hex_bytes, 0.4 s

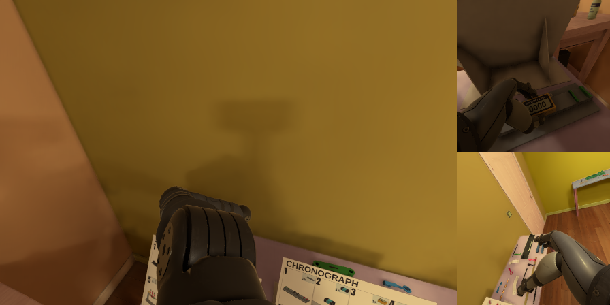R 511 223 -316, 22 50 84, 95 9 -31, 96, tips 15 -12 123, 21 106 124, 4 106 125, -13 107 122, -28 104 102. L -79 766 441, -46 87 16, 30 -1 95, 32, tips 20 -21 124, 25 -69 124, 7 -69 123, -10 -42 56, -22 -42 51. Base. Head 77 32. Camera 808, 0 52 85, 100 0 0

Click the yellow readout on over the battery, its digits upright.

8027FE80380080080000080080080080080080080080080080080080080080080086084C7567F783F829D0F800800800800800800800800800800800800800800800800800800800800
